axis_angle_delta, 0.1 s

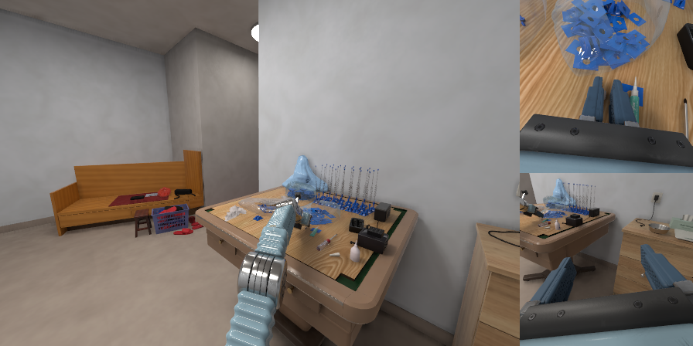R 316 -256 170, 90 44 -7, 44 -86 26, 94. L 765 500 32, 81 14 -56, 18 -98 0, 14. Camera 37 66 420, 69 70 -18, 71 -70 0

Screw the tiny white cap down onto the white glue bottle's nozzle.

right position: 0.0 0.0 0.0; rotation: 0.18 -0.98 -0.03 0.1
left position: 0.3 0.1 -0.6; rotation: 0.25 -0.97 0.05 0.2
